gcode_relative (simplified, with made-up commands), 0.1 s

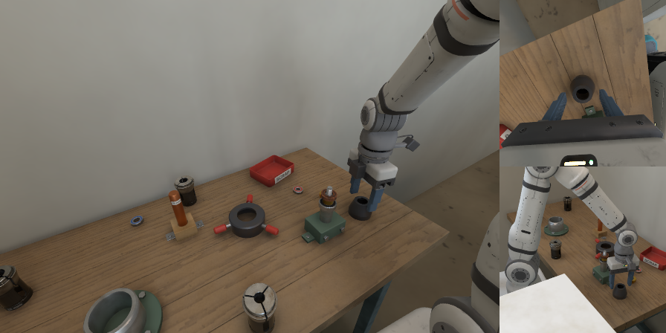R 396 -148 56, 0 0 -100, -99 17 1, 63. Base. Camera 67 271 468, 79 -28 -54, -38 -92 -7

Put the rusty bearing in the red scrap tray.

G91 G1 X-0.8 Y9.8 Z18.1 A0.1 B0.2 C-3.1 S49.6
